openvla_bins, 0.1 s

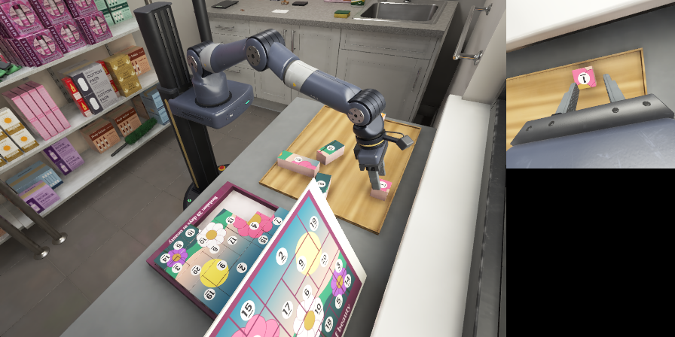R 350 28 747, 38 77 51, -50 64 -59, 49. Base. Camera 653, -10 -71 -69

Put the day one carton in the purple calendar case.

133 128 129 128 130 130 113 128 128 128
